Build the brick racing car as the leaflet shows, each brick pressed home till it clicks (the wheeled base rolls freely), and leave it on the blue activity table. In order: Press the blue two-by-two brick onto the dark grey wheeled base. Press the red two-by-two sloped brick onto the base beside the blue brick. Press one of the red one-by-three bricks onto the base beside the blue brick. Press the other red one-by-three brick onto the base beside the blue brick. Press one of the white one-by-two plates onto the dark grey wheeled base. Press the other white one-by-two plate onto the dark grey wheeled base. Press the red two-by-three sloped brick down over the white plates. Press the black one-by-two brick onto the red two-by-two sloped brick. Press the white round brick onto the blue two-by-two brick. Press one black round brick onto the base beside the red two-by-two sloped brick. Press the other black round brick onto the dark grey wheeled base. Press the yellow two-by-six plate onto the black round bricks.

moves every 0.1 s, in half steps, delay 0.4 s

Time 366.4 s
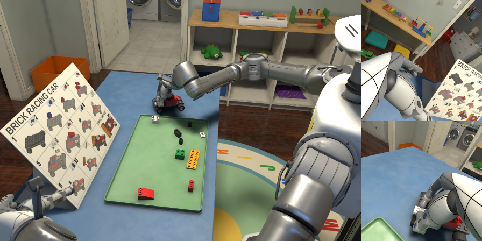C534 R481666525465593493479499598001t518539622i519564624m507548568r489547560e584631543 L433618352503540592596474508103t509510633i525388635m506387635r489387631e516654298

R502518499
R502520499501502502500
hold
hold
R502512499494500499500
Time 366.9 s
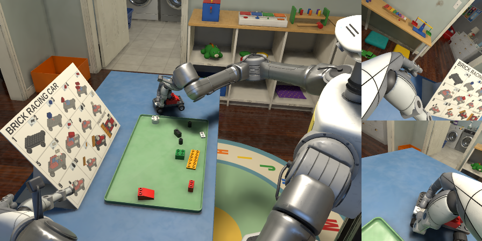C534 R481667525464593497480496598001t518538622i519564624m507548568r489547560e584632542 L433618352503540592596474508103t509510633i525388635m506387635r489387631e516654298

R503506500490498500500
R502504499
hold
hold
hold
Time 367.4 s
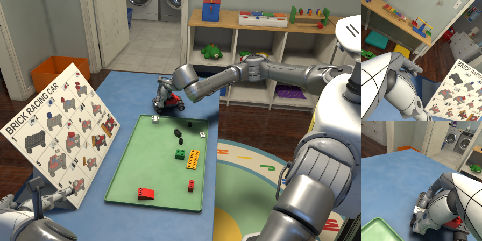C534 R481667525465594496480497598001t518538622i519564624m507548568r489547560e584632542 L433618352503540592596474508103t509510633i525388635m506387635r489387631e516654298

hold
hold
R503504500
R501506502
R503508500
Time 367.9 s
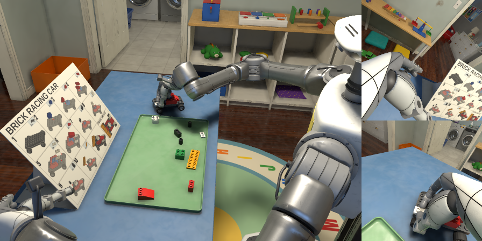C534 R481666525465593494479498598001t518539623i519564624m507548568r489547560e584632542 L433618352503540592596474508103t509510633i525388635m506387635r489387631e516654298

R503512500501500502500
R502516499501502502500
R502518499502502503500e499502498
R502522499502502503500
R502524499501502502500
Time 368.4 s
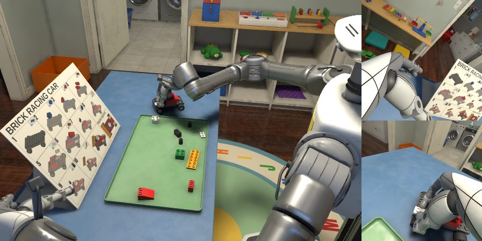C534 R482666525465593494479498598001t518539623i519564624m507548568r489547560e584632542 L433618352503540592596474508103t509510633i525388635m506387635r489387631e516654298

hold
hold
R502516499494500502500
R503508500488498501500
R503506500
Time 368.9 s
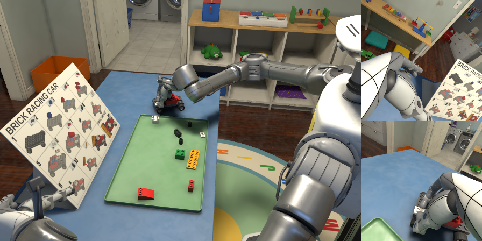C534 R482667525464593498480494598002t518538622i519564623m507548568r489547560e583631542 L433618352503540592596474508103t509510633i525388635m506387635r489387631e516654298

hold
hold
hold
hold
R503502500500500500500
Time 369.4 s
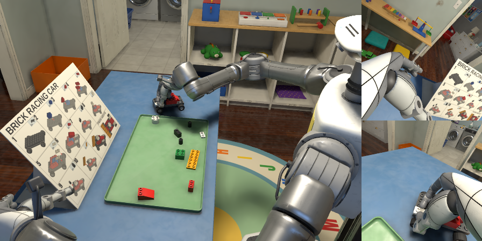C534 R482667525465594494479498598001t518538623i519564624m507548568r489547560e584631543 L433618352503540592596474508103t509510633i525388635m506387635r489387631e516654298

hold
hold
hold
Rt501508497i501493497
Rt500503499i500497499
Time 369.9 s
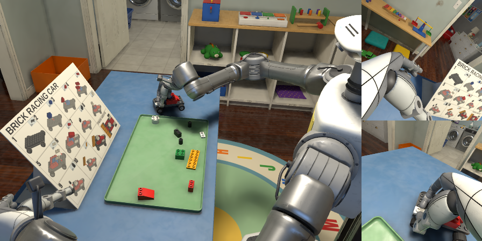C534 R482667525466594495479498598001t518538623i519564624m507548568r489547560e584631542 L432618352503540592596474508103t509510633i525388635m506387635r489387631e516654298

Rt500499500i500501500
hold
hold
Rt500498500i500502500
Rt500497500i500503500
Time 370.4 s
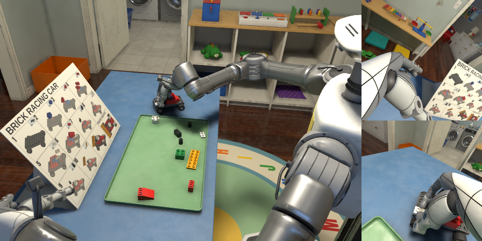C534 R482667525466594494479498598002t518538623i519564624m507548568r489547560e584631543 L433618352503540592596474508103t509510633i525388635m506387635r489387631e516654298

Rt499494500i499506500m500499502r500499502
Rt499494500i499504500m500499506r500496504
Rt499496500m500498508r500497508
R501502502m500499508r500498507
Rm500500506r499501510
Rr500501509
Rr500500508
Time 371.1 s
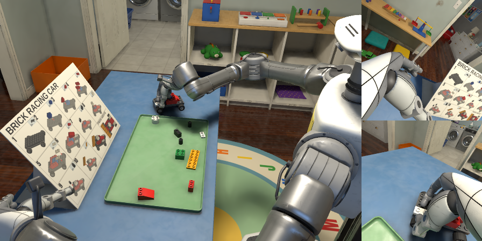C534 R482666525466594494479498598011t516531623i518570624m507547573r489543564e584631543 L433618352503540592596474508103t509510633i525388635m506387635r489387631e516654298

Rm500500501r500500505
hold
Rr500500503
R501506502499500498500
R500508500498498494500r500501501
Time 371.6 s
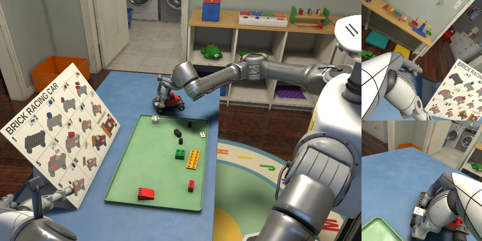C534 R482666525466594495479498598011t516531623i518570624m507547579r489543576e584631542 L433618352503540592596474508103t509510633i525388635m506387635r489387631e516654298

R500508500499498488500r500501500
R500506500501496482500r500501499
R498504501503496478500
R500500500504494472500r500501498
R500498500505496474500r500500495
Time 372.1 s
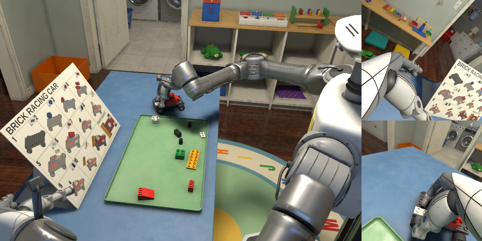C534 R482667525470595494479499598011t516531623i518570624m507547580r489543577e582630542 L433618352503540592596474508103t509510633i525388635m506387635r489387631e516654298

R500500500505496476500i500501501
R500500500504496482500
R503500500503498488500
R503500500501500492500i499501501
R503502500500500497500
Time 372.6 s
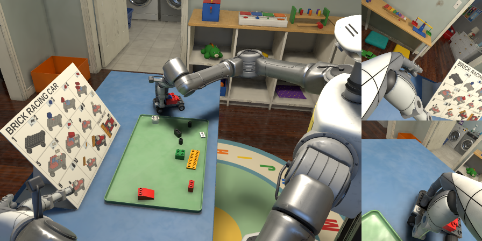C534 R482667525490599497475500597011t516531623i518570623m507547580r489544573e575624537 L432618352503540592596474508103t509510633i525388635m506387635r489387631e516654298

Ri499501500
Rt500502499i500499500
Rt501505500i501495500
Rt501506500
Rt501505500i501495500
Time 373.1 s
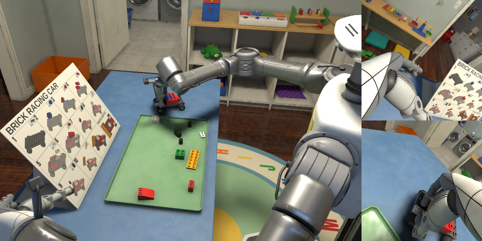C534 R482666525499600499474501597011t516531623i518570624m507547580r489543571e572623535 L433618352503540592596474508103t509510633i525388635m506387635r489387631e516654298

Rt501505500i500495500
Rt501505500i500495500
Rt501505500i500501500
Rt500503499i500498499
Rt500505497i501494497m500500498r500500498
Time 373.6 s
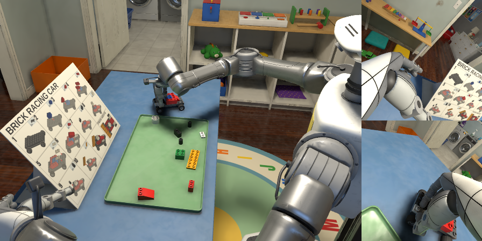C534 R482667525499600499474501597003t517537622i519565624m507547580r489543571e572623535 L432618352503540592596474508103t509510633i525388635m506387635r489387631e516654298

Rt500505497i501492497m500500496r500500497
Rt500506497r500500497
Rm500500497r500500497
Rm500500497r500500497
Rm500500497r500500497
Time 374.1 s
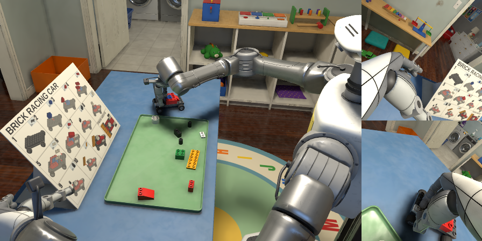C534 R482667525499600499474501597001t518538623i519564624m507547578r489543570e572623535 L432618352503540592596474508103t509510633i525388635m506387635r489387631e516654298

Rm500500497r500501497
Rt500507498m500500497r500501497
hold
R502502503m500500497r500501497
R501506502
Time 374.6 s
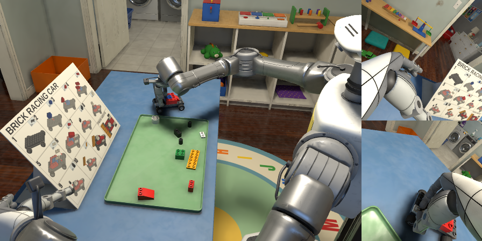C534 R482667525499600499474501597001t518538622i519564624m507547573r489544565e573623535 L433618352503540592596474508103t509510633i525388635m506387635r489387631e516654298

R503510500503500500500
R503512500m500501499r500501499
R503514500504500502500
R503516500504500502500
R504520499503500500500
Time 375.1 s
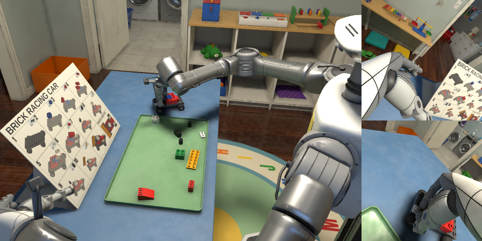C534 R482667525498600499474500597001t518538623i519563624m507547569r489545561e572623535 L433618352503540592596474508103t509510633i525388635m506387635r489387631e516654298

R503520500502500499500
hold
R503512500496500498500
R503504500493500498500
R503502500493498498500
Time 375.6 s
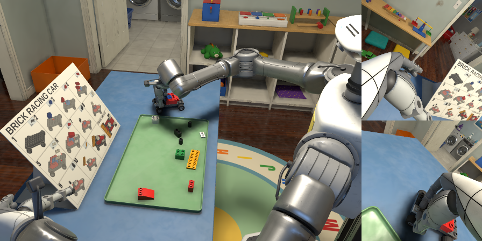C534 R482667525497600503474496597001t518538622i519563623m507548568r489546561e572624535 L433618352503540592596474508103t509510633i525388635m506387635r489387631e516654298

hold
hold
hold
Rt501508497i501494498m500501499
Rt501507497i501495498
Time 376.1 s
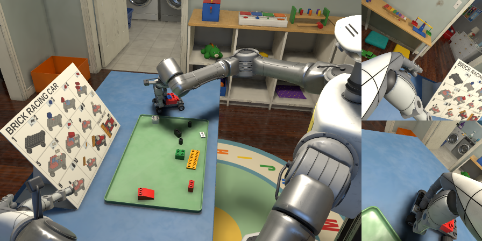C534 R482667525498600500474500596001t517538623i519563623m507548568r489546560e573623535 L432618352503540592596474508103t509510633i525388635m506387635r489387631e516654298

Rt500503499i500498499
Rt500499500i500500499m500499501
Ri500501500
hold
R503502500t500498500i500502501
Rt500497500i500503501
Rt499495500i499506501
Ri499506500
hold
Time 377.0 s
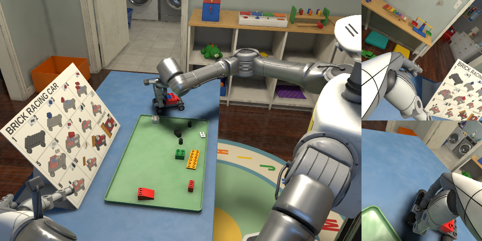C534 R482667525498600500473500596003t517537623i519564623m507548568r489546560e573623535 L433618352503540592596474508103t509510633i525388635m506387635r489387631e516654298

Ri499504501
R503486500i499503501e497484500
R506466498500494500500t500498500i499505501m500500501r500500501e498470504
R514460489500478500500t499495499i499505500m500499506r500498505
R523472478498458501500t499493500i499505500m500499508r500499506
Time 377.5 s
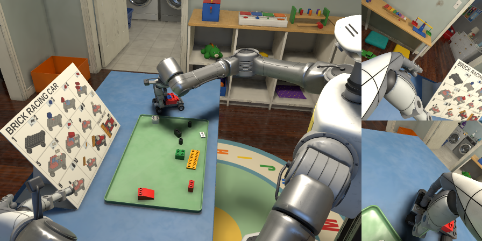C534 R482667525499600500473500596010t517532623i518569623m507548568r489546560e573623535 L433618352503540592596474508103t509510633i525388635m506387635r489387631e516654298

R531490472498442501500t499495500i500502500m499499508r500499506
R536500468499434498500m499500506r500499506
R537504466499430498500e558496539
R537504466497430500500m500501502r500499503e559494536
R537504466498432501500e555496531
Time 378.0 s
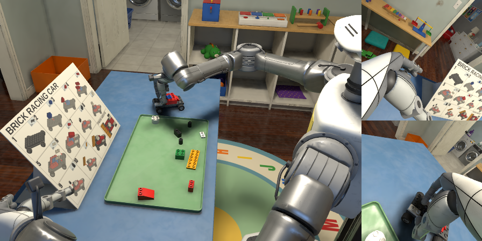C534 R486660521498600499449500586019t516526623i517576624m507546576r489545566e579619542 L433618352503540592596474508103t509510633i525388635m506387635r489387631e516654298

R537504466498432501500e553492528
R537506466497432500500
R537504466497430500500
R537504466497430500500
R536504468497430500500
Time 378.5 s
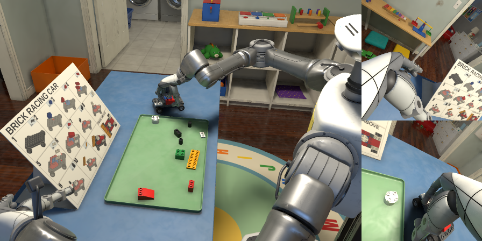C534 R495661512500600500408500540020t515525623i517576624m507547580r489543571e594618550 L433618352503540592596474508103t509510633i525388635m506387635r489387631e516654298

R535504467497430500500
R537504466497432500500
R537502466497432500500
R535502467497432500500
R534504465497430500500
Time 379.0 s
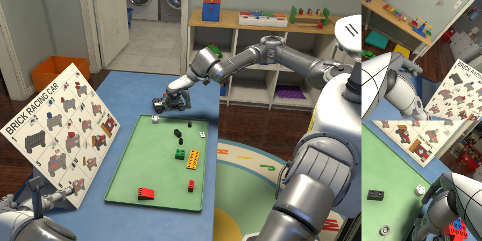C534 R503662503501600500401501484020t515525623i517576624m507547580r489543571e605615555 L433618352503540592596474508103t509510633i525388635m506387635r489387631e516654298

R536504464497430500500
R537504466499432498500
R535504467499432498500
R536504464499430498500
R536504464499430498500
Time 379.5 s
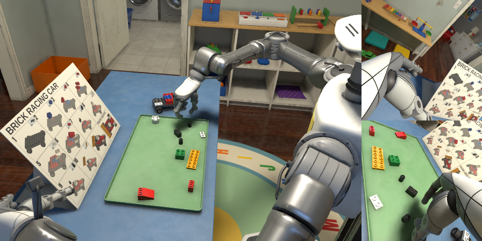C534 R512663494501600500429501429020t515525623i517576624m507547580r489543571e605612555 L433618352503540592596474508103t509510633i525388635m506387635r489387631e516654298

R534502465499434498500e457502482
R532504469499440498500
R527502475499450498500
R519504481500464497500
R512502489500478497500
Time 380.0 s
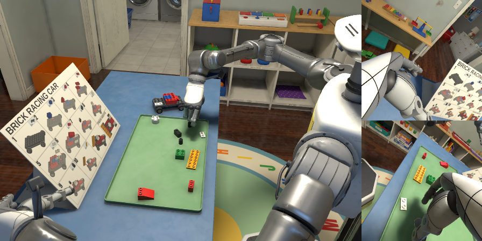C534 R521664485501600501483501401020t515525623i517576624m507547580r489543571e597615552 L432618352503540592596474508103t509510633i525388635m506387635r489387631e516654298

hold
R503500500500498500500
hold
R503502500
R503512500
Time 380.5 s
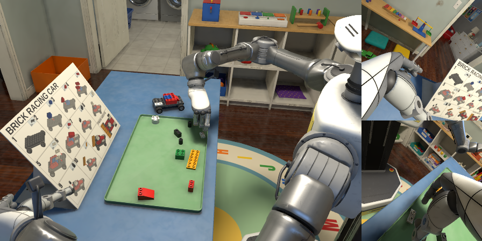C534 R526664480502600501517501402020t515525623i517576624m507547580r489543571e591616549 L432618352503540592596474508103t509510633i525388635m506387635r489387631e516654298

R503526500500500503500
R502534503498498504500
R502534503
R503530500
R503524500
R503514500
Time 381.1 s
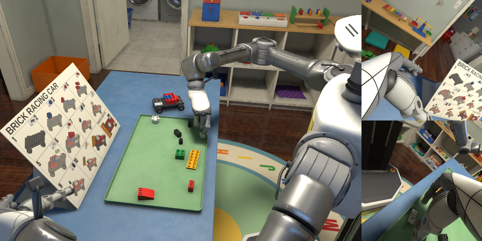C534 R526667480501600501518501402020t515525623i517576624m507547580r489543571e592618549 L432618352503540592596474508103t509510633i525388635m506387635r489387631e516654298

hold
R503502500
Rt500502500i500499500
Rt501505500i500495500
Rt501506500
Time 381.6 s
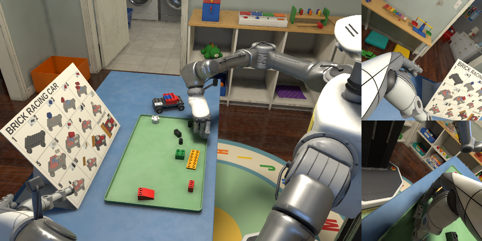C534 R526673480500600500518500402020t515525623i517576624m507547580r489543571e592621549 L432618352503540592596474508103t509510633i525388635m506387635r489387631e516654298

Rt501506500i501495500
Rt501506500i501494500
Rt501506500
Rt501506500i500497500
Rt500503498i500497498
Rt501506497i501494497m500500497r500500497
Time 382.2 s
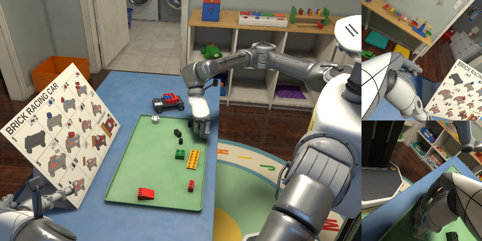C534 R526673480500600500518500402010t517533623i518570624m507547580r489543571e592621549 L433618352503540592596474508103t509510633i525388635m506387635r489387631e516654298

Rt500504498
Rt500506498i501494498m500500496r500500497
Rt501507498i501493498m500500497r500500497
Rt501507498m500500497r500500497
Rt501507498m500500497r500500497
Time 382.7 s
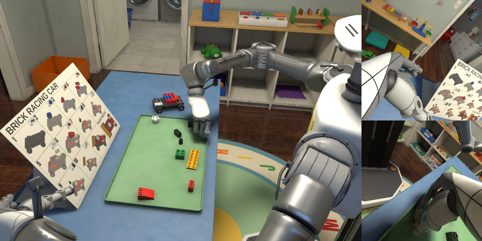C534 R526673480500600500518500402007t517534622i518568623m507547578r489543569e592621549 L433618352503540592596474508103t509510633i525388635m506387635r489387631e516654298

R503494500t501507498m500500497r500501497
R501480502
R487468502t501506498i501494498m500500497r500501497
R466464505t500504499i500496499r500501498
R442470508t500504499m500501499r500501500e456476478
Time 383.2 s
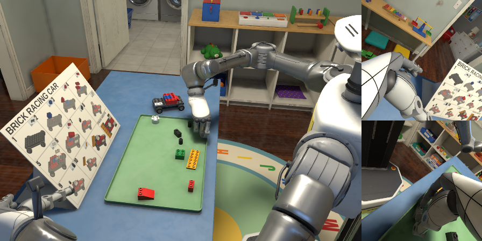C534 R526672480500600500518500402007t517534622i518568624m507547572r489544564e592621549 L432618352503540592596474508103t509510633i525388635m506387635r489387631e516654298

R422480512500502500500t500504499m500500501r500500502
R413488514t500504499m500500502
R409492515500502500500t500504499i501496498m500500502r500500502
R412498515t500505499i501495498r500500501
R415510513t500505498i501494497r500501500
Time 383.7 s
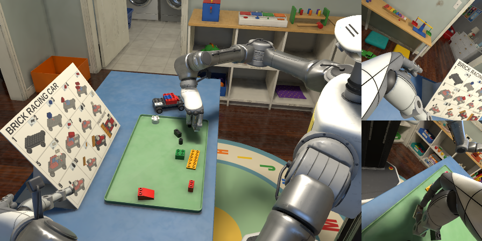C534 R512664482501600500518500402007t517535623i518568624m507548571r489545563e584617545 L432618352503540592596474508103t509510633i525388635m506387635r489387631e516654298

R437528509501500502500t500506498m500500499r500501498e449506451
R465544506t500507498i501493497m500500497e472512469
R488546504t500507498r500501497e485516483
R500536503t500506498i501494497
R503520500t500503499i500497499m500500501r500500499
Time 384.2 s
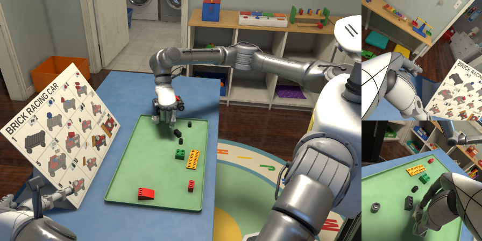C534 R491667486502600499517499401007t517535623i518568624m507548572r489546563e568617532 L432618352503540592596474508103t509510633i525388635m506387635r489387631e516654298

Rt500500499i500501500m500500502r500499502
Rt500499500
hold
Rt500499500i500502500
Rt500497500i500503500
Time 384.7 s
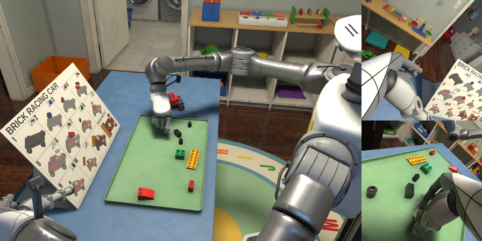C534 R490673486501600500517499401007t517534623i518568623m507548571r489546561e566620530 L433618352503540592596474508103t509510633i525388635m506387635r489387631e516654298

Rt499493500i499507500m500500501r500500501
Rt498491500i498510500m500499505r500499504
Rt499494500i499506500m500500506r500499505
Ri500501500m500500506r500499505
Rm500500504r500499504
Rr500499503
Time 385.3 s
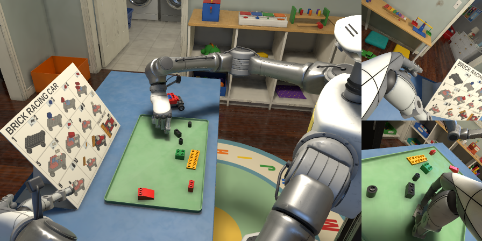C534 R490673486501600500517500401018t516527622i517575624m507547573r489545564e566621530 L432618352503540592596474508103t509510633i525388635m506387635r489387631e516654298

hold
Rm500500501
hold
hold
R503478500500504500500
